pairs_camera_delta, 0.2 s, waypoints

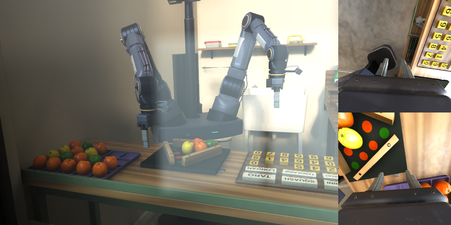R -70 117 1213, 5 98 20, -48 20 -85, 62. L 476 -36 1368, 5 98 20, -30 21 -93, 36. Base. Camera 443, -5 -98 -20

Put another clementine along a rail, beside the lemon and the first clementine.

R: position x=-58 y=+10 z=-18 rotation rx=+0.4 ry=+14.6 rz=+3.2
